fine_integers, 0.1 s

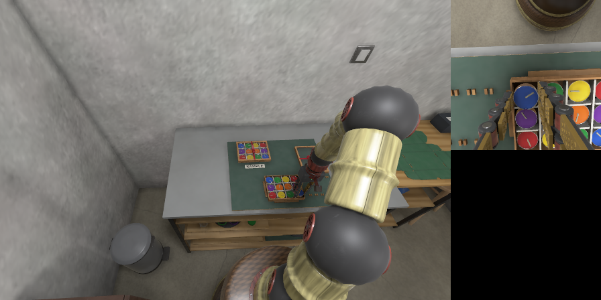R 379 -329 63, 0 1 -100, 27 96 0, 35. Base. Camera 48 163 943, 60 -20 -77, -31 -95 0
37874,-32858,6256,-4254,-31106,-77,3539,0,0,0

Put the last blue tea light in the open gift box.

38011,-32928,5463,-4253,-31107,-76,4654,0,9,0
